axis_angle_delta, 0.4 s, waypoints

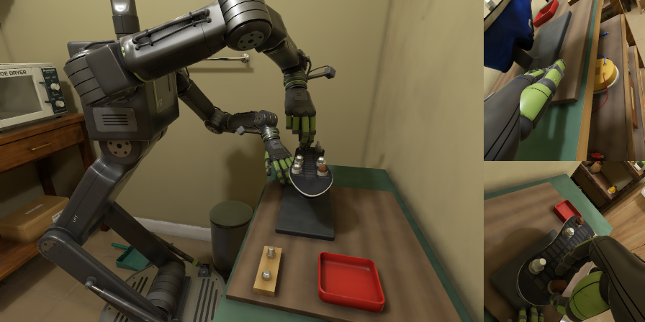R 496 -68 175, 1 0 -100, 8 -100 0, 25, tips 15 27 124, 24 66 125, 6 67 126, -10 40 66, -22 39 59. L 431 39 -4, 5 -15 -99, -30 94 -16, 28, tips 56 -104 74, 26 -140 101, 5 -153 102, -18 -145 97, -40 -123 85. Base. Camera 364 -771 400, -5 92 -38, 100 5 -2

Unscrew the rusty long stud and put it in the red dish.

right position: 0.1 0.0 -0.8; rotation: 0.01 0.01 -1.00 33.1; gripper: 2.4; thumb: 0.0 0.1 0.0; index: 0.0 0.0 0.0; ring: 0.0 0.0 -0.1; little: 0.1 0.0 -0.1
left position: -0.3 0.4 -1.3; rotation: 0.83 0.55 0.09 4.4; gripper: 1.3; thumb: 0.0 -0.1 0.0; index: 0.0 -0.3 -0.4; middle: -0.1 2.5 2.1; ring: 0.0 0.0 0.0; little: 0.0 0.0 0.0
base: 0.0 0.0 0.0
